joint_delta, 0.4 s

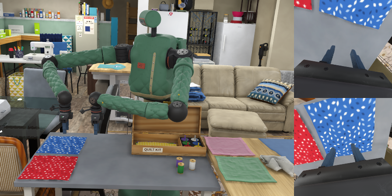R joints 78 55 -97 109 -103 76 -60, 711 -283 111, 0 1 -100, -89 -45 0, 50. L joints 66 19 -85 107 67 -93 23, 627 -112 113, 0 1 -100, -89 -45 0, 50. Torso joints 774. Base. Camera 2056 880 836, -87 -40 -28, -43 90 5

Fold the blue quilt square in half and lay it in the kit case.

R501537488441517472405500 L504412491392493517485500 T499 B500500500
